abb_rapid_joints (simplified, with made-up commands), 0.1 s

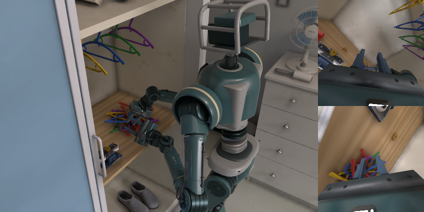R joints 31 -1 -47 93 11 -82 -87, 500 67 107, 48 28 -83, 53 66 54, 28. L joints -30 36 -21 138 -71 -36 -53, 383 210 227, 100 -5 6, -8 -75 66, 36. Torso joints 459. Base. Camera -388 1065 1084, 48 -68 -55, -82 -57 -1
T_ROB_R: MoveAbsJ [31.0,-0.5,-46.9,92.9,11.5,-81.6,-87.1], v10, fine, tool0;
T_ROB_R: g_MoveTo 28.5;
T_ROB_L: MoveAbsJ [-30.1,36.0,-20.5,138.5,-71.1,-35.9,-52.8], v10, fine, tool0;
T_ROB_L: g_MoveTo 36.3;
Set_torso [459.3];
Set_base [0.0,0.0,0.0];

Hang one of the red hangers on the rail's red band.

T_ROB_R: MoveAbsJ [43.0,-6.5,-44.9,71.7,16.4,-86.3,-91.6], v1000, fine, tool0;
Set_base [0.0,0.1,0.0];
